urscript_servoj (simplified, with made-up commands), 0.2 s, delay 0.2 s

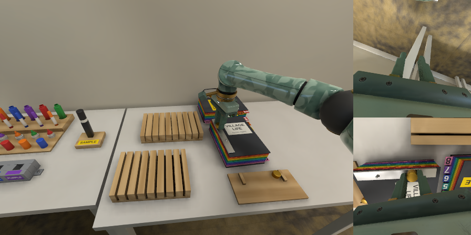R joints 98 38 -90 69 123 -106 149, 606 -290 938, 0 1 -100, 100 9 0, 24. L joints -16 6 -13 119 38 -95 39, 294 149 662, 19 -22 -96, 8 97 -21, 28. Torso joints 287. Base. Head -12 37. Camera 172 -19 1337, 78 -17 -61, -21 -98 0
right: servoj([1.7021, 0.6663, -1.5787, 1.1965, 2.1493, -1.8543, 2.5977])
right: rq_move(199)
left: servoj([-0.2720, 0.1071, -0.2330, 2.0802, 0.6651, -1.6561, 0.6821])
left: rq_move(189)
set_torso([0.287])
set_base([0.000, 0.000, 0.0000])
set_head([-0.2143, 0.6494])

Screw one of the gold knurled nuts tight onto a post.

right: servoj([1.7110, 0.6677, -1.5933, 1.2015, 2.1539, -1.8464, 2.6794])
right: rq_move(211)
set_base([0.000, 0.000, 0.0002])
